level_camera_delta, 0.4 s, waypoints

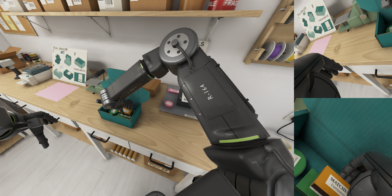R -125 429 392, 0 100 0, 35 0 94, 33, tips 12 15 104, 17 61 105, 3 61 105, -11 61 102, -23 57 92. L -336 310 184, 0 100 0, 41 0 -91, 81, tips 13 10 103, 18 -89 104, 3 -90 105, -11 -90 102, -24 -88 86. Base. Head -24 40. Camera 1345, 0 65 76, 100 0 0

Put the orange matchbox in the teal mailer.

R500524501500500500485t500517497i500491498m500495499r500498499l500500500 L500500500500500500500 B500500500 E501500
